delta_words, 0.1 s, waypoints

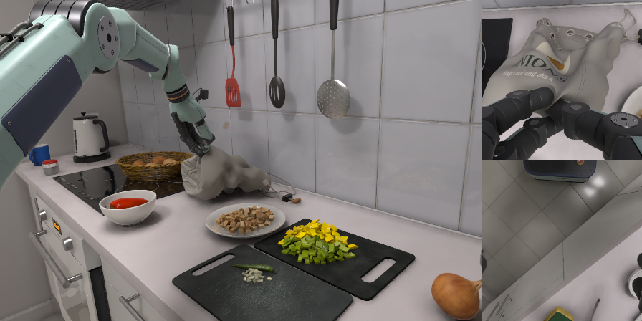R 156 150 -22, 0 100 0, 6 0 100, 152, tips 0 -92 177, 15 90 178, -15 90 178. L -120 210 992, 25 88 40, 74 10 -67, 0, tips 0 -1 174, 15 -17 176, -15 -6 178. Camera 389, -1 25 97, 100 6 0

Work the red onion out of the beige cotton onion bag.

R right 0 L left 4 up 3 near 1 tipaway 0t500478486i500517493m500522489
